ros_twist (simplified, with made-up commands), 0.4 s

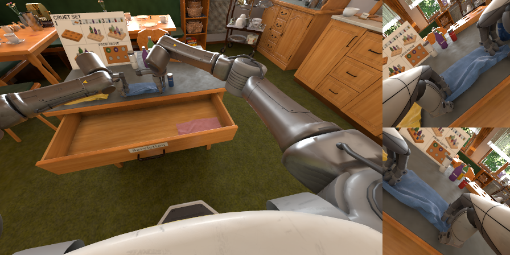R 772 59 820, 2 0 -100, 99 10 2, 25, tips 15 27 134, 25 68 136, 7 69 135, -11 69 131. L 758 246 819, 1 -1 -100, -100 4 -1, 14, tips 16 -33 134, 25 -63 135, 7 -64 135, -11 -60 131. Base. Camera 129 -11 1254, 61 -10 -79, -17 -99 0

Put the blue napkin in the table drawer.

right_twist: {linear: {x: 0.000, y: 0.000, z: 0.000}, angular: {x: 0.00, y: 0.00, z: 0.00}}
right_gripper: {position: 0.010}
right_thumb: {thumb_x: 0.002, thumb_y: 0.013, thumb_z: 0.000}
right_index: {index_x: 0.000, index_y: -0.013, index_z: -0.002}
right_middle: {middle_x: 0.000, middle_y: -0.013, middle_z: 0.000}
right_ring: {ring_x: 0.000, ring_y: -0.013, ring_z: 0.000}
left_twist: {linear: {x: 0.000, y: 0.000, z: 0.000}, angular: {x: 0.00, y: 0.00, z: 0.00}}
left_gripper: {position: 0.000}
left_thumb: {thumb_x: 0.002, thumb_y: -0.013, thumb_z: 0.001}
left_index: {index_x: 0.000, index_y: 0.015, index_z: 0.000}
left_middle: {middle_x: 0.000, middle_y: 0.015, middle_z: 0.000}
left_ring: {ring_x: 0.000, ring_y: 0.016, ring_z: 0.000}
cmd_vel: {linear: {x: 0.000, y: 0.000}, angular: {z: 0.000}}
